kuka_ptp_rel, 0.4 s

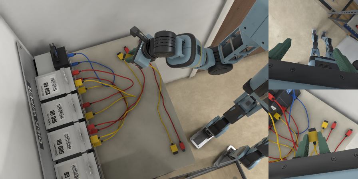R joints 9 6 34 130 -14 -103 22, 300 -536 141, 26 -52 -81, -88 -47 2, 23. L joints 111 50 -74 129 114 -104 83, 293 199 384, 0 0 -100, 0 -100 0, 110. Torso joints 519. Camera 599 -167 1030, -23 -27 -93, -75 66 0

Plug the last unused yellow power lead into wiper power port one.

R: PTP_REL {A1 -0.50, A2 2.82, A3 -5.09, A4 -0.87, A5 15.80, A6 3.10, A7 -13.84}
R: GRIP(0.0)
